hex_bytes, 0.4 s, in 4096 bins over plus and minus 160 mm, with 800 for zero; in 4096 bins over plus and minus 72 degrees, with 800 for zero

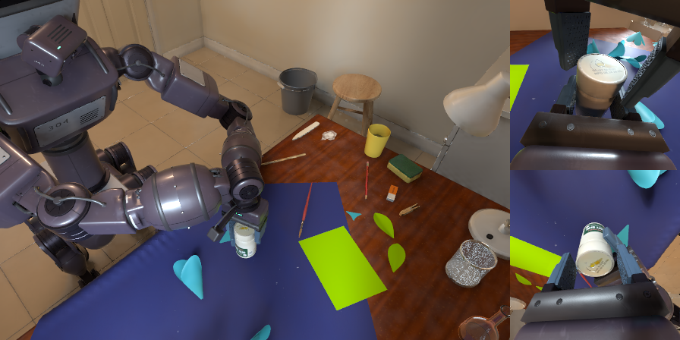R -22 697 486, 0 100 0, -90 0 44, 66. L -22 740 487, 10 12 -99, -100 1 -10, 52. Camera 841, 0 71 70, 100 0 0

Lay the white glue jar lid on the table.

7FF8008007FF8017C989C8008007FF800800800882
